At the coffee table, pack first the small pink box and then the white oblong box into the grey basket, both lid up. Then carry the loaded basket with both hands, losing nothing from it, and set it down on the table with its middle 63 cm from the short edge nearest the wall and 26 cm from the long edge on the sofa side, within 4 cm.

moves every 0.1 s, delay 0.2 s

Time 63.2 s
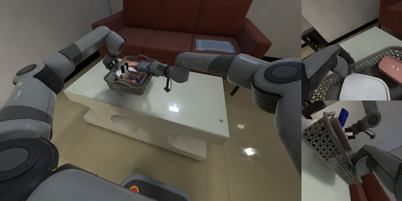C549 R505603395479574564421449533000t517543622i524556624m506562624r487554621e570539288 L446603414516596524594492467000t516461623i524445624m506448624r487449622e418557317

R546499498 L547499500
R546499498499501500500 L547499499
R544499498 L544499499501500501500
R540499498 L540499499
R534502498 L534502499
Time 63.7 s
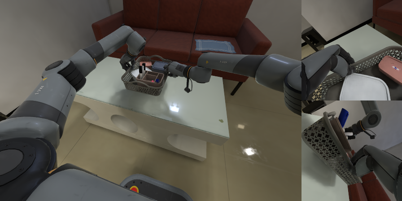C549 R530604395480574564421449534000t517543622i524556624m506562624r487554621e582537284 L472603414516596523594492466000t516461623i524445624m506448624r487449622e435557323

R528506498499501500500 L528507500
R520513498499501499500 L520513499502500500500
R512518498500501498500 L512518498503500500500
R505520498501500499500 L504520498503499500500
R501518498502500499500 L501519498503499500500e498513498
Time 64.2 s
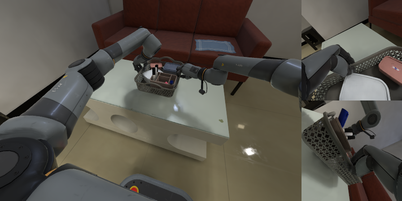C548 R546608394481574565421450534000t517543622i524556624m506562624r487554621e586541282 L487608413516596525594493465000t516461623i524445624m506448624r487449622e445559324

R499516498 L499515498
R499512498 L499512498502500500500
R500509498500500500500 L500510499
R500509498 L500509499t505469484m500507496r501510495
R500505499 L500505499501499500500
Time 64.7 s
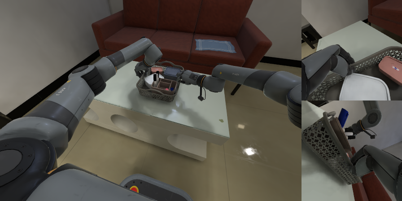C548 R546617393482572566420450533000t517543622i524556624m506562624r487554621e587548282 L488617413517594528594493465000t516461623i524445624m506448624r487449622e445563323

hold
hold
L500499500
R500500500501500500500t503522489i499487494m500493497 L500500500t504475489i499517492m500505497r501507497
Rt501508497i500495498m500497499r500499499 Lt501491497i500506498m500502499r500502499
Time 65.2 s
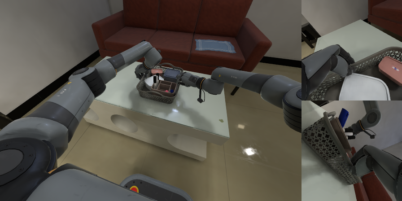C548 R546619393482572567420449533000t517543622i524556624m506562624r487554621e587550283 L488619413517594528594493465000t516461623i524445624m506448623r487449621e444564323

Rt500499500i500501500m500501500r500501500 L500500500t500501500i500499500m500499500r500499500
Rt500499500i500501500r500503500 Lt500501500i500499500m500499500r500499500
Rt500499500i500502500m500502500r500504501 L500500500500500500500t500501500i500498500m500498500r500498500
Rt500499500i500502500m500503500r500504500 Lt500501500i500498500m500497500r500498500
Rt500493500i501506500m500506500r499507500 Lt500505500i501495500m500493501r499493500
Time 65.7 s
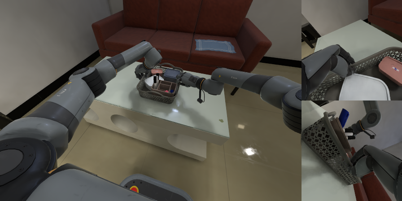C548 R546619393481571567420449532005t517540623i525558624m506563624r487556620e587550283 L488619413517594529594493466003t516464623i524443625m506446624r487447621e445564323

Rt499483500i501512500m500511500r499512500 Lt500512500i501489500m500488501r499487500
Rt499483501i501510501m500509501r499512501 Lt500513500i501488500m500486501r498483500
Rt500489501m500504501 Lt500509500r499488500
Ri500502500m500499500 Lm500494500
Ri500501500m500497500
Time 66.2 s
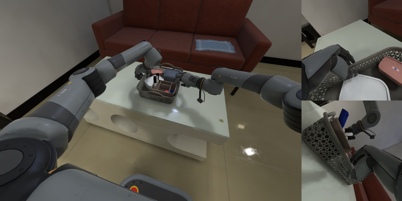C548 R546619393482572567420449532033t517523624i526570625m506574625r485570621e587550283 L488619413517594529594493466029t516477624i526430625m506431625r485430621e445564323

hold
hold
L500500500
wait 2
R500501500
L500500500
hold
R500498499 L500498500
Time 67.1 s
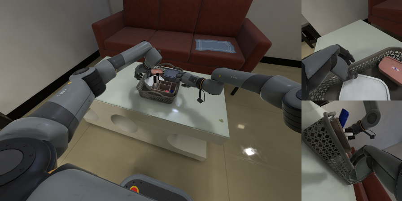C548 R547619393482572567420449532033t517522624i526571625m506571624r485571621e587550283 L488619413517594529594493466032t516478624i526429625m506429625r485429621e445564323

R501491495 L500490499
R502483491 L499480498
R505474486 L495469496
R506468482499501500500 L490463494500501500500
R509465477499505500500 L480463489500506500500
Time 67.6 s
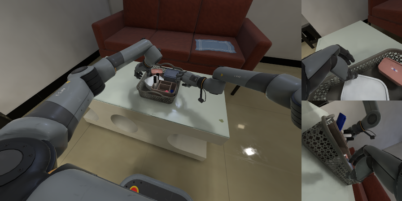C548 R547615391482571567420449532033t517522624i526571625m506571624r485571621e592544279 L487613412517594529594493466032t516478624i526429625m506429625r485429621e442561323

R512464474500509500500 L470465486500511500500
R513468475500511500500 L467471486500511500500
R512473479500510500500 L471476487499510500500e462493487
R509481485500508500500 L478484490499508500500
R507487489500506500500 L485489493500505500500
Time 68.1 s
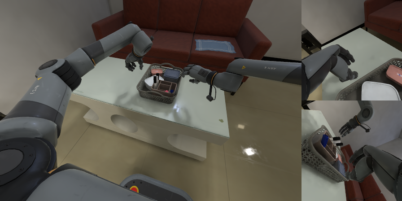C548 R553596378491572569425449543033t517522624i526571625m506571624r485571621e606531264 L475595406521594527588494453032t516478624i526429625m506429625r485429621e420555319

R504493494 L492494497500503500500
L497498499
hold
hold
hold
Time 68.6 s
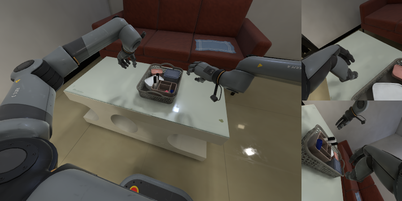C548 R556592374496572570429449548033t517522624i526571625m506571624r485571621e610530259 L469591403523594525584494446032t516478624i526429625m506429625r485429621e415553316

hold
hold
hold
hold
hold
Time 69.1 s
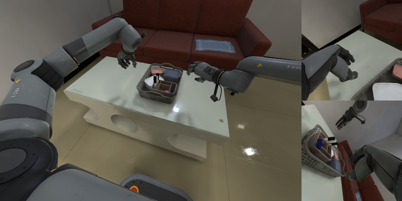C548 R556592374496572570429449548033t517522624i526571625m506571624r485571621e610530259 L469591403523594525584494447032t516478624i526429625m506429625r485429621e415553316

hold
L500500500
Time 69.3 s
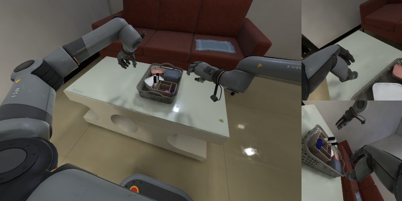C548 R556592374496572570429449548033t517522624i526571625m506571624r485571621e610530259 L469591403523594525584494447032t516478624i526429625m506429625r485429621e415553316

done
